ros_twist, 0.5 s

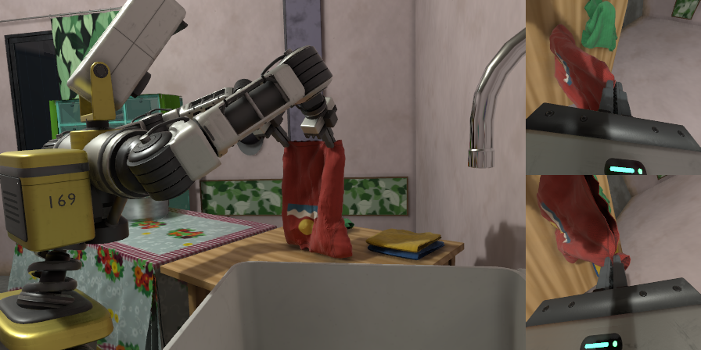R 653 -100 338, 68 16 -71, 72 3 69, 3. L 644 62 339, 70 -8 -71, 72 4 70, 3. Base. Camera -309 -838 400, 68 72 -12, 72 -69 -5

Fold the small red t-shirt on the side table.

right_twist: {linear: {x: -0.096, y: -0.005, z: -0.082}, angular: {x: -0.01, y: 0.16, z: 0.00}}
right_gripper: {position: 0.001}
left_twist: {linear: {x: -0.096, y: -0.005, z: -0.083}, angular: {x: -0.01, y: 0.16, z: 0.00}}
left_gripper: {position: 0.000}
cmd_vel: {linear: {x: 0.000, y: 0.000}, angular: {z: 0.000}}
